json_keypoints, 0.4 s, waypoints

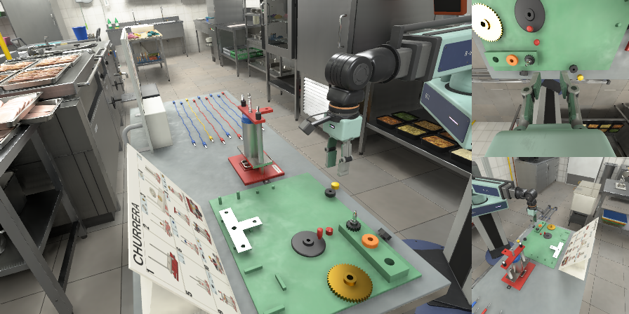R 463 323 179, 2 2 -100, 55 -84 0, 35. Base. Camera 543 965 568, 23 -84 -49, -97 -21 -9
{"arm": {"points": [460.4, 320.2, 299.2, 448.1, 345.8, 179.4, 478.3, 299.6, 179.2]}, "base": [0.0, 0.0, 0.000]}

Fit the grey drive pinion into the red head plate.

{"arm": {"points": [415.5, 372.4, 241.0, 401.8, 397.6, 121.3, 431.4, 351.0, 120.8]}, "base": [-0.1, 0.0, 0.000]}
